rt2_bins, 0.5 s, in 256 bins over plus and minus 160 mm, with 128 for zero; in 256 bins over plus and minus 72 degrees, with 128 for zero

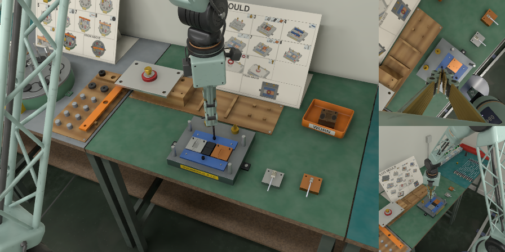R 635 -113 908, 0 0 -100, -87 -49 0, 3. Base. Camera -55 -458 1672, 60 36 -72, 44 -90 -9

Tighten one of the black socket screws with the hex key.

0 131 128 128 128 128 52 255 128 128 128
